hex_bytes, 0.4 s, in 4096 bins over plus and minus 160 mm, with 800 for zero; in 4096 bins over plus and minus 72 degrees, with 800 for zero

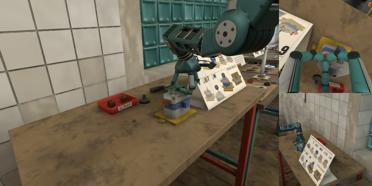R 179 256 665, 0 100 0, -84 0 -54, 9, tips 0 -14 135, 11 6 135, -11 6 135. Base. Camera 346, -3 34 94, 100 8 0

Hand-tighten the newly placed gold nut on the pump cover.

7F48068088007F5CE6FFF80081B7E67C77D47D583C7DA7CE800800800
